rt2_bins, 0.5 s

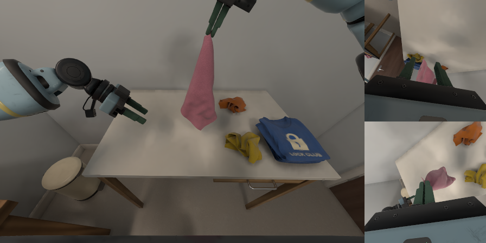R 602 -78 1230, 42 23 -88, -20 -92 -34, 2. L 521 142 994, 0 -70 -71, 98 13 -13, 49. Base. Head 0 46. Camera 202 0 1292, 70 0 -72, 0 -100 0

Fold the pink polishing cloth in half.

0 123 128 130 98 118 190 249 138 126 123 91 120 124 142 128 128 128 128 128
